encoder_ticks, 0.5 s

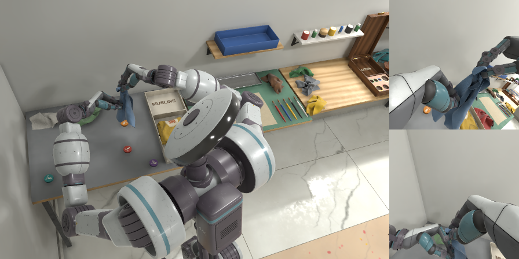R joints 65 47 -41 126 38 -72 83, 691 -92 418, 27 54 -80, 96 -22 18, 0, tips 21 47 154, 29 64 155, 6 61 153. L joints 50 17 -24 94 79 -70 26, 697 -65 295, -41 -78 -47, -89 46 1, 0, tips 20 -54 153, 30 -62 155, 7 -60 154. Torso joints 524. Base. Camera -303 412 1531, 43 -44 -78, -61 -79 10
2784,2583,1576,3486,2478,1228,2987,0,21,47,154,29,64,155,6,61,153,2613,2241,1780,3116,2950,1255,2338,0,20,-54,153,30,-62,155,7,-60,154,524,0,0,2048

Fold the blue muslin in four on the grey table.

2784,2583,1576,3486,2478,1228,2988,0,26,82,139,29,40,144,7,54,149,2612,2242,1780,3117,2950,1255,2338,0,25,-84,138,28,-40,144,7,-51,148,524,0,0,2048
